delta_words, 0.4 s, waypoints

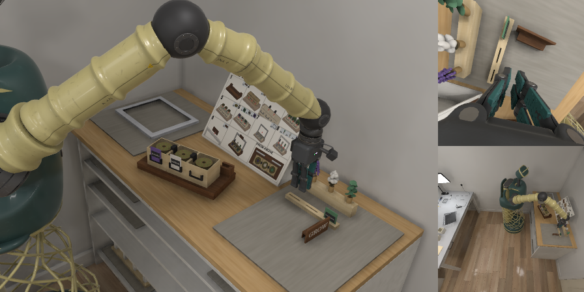R 280 783 1073, -1 100 0, -72 -1 -70, 12. Base. Camera 915, 2 53 85, 100 -4 0

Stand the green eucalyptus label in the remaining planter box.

R right 81 down 14 near 32 cw 3 B500500500
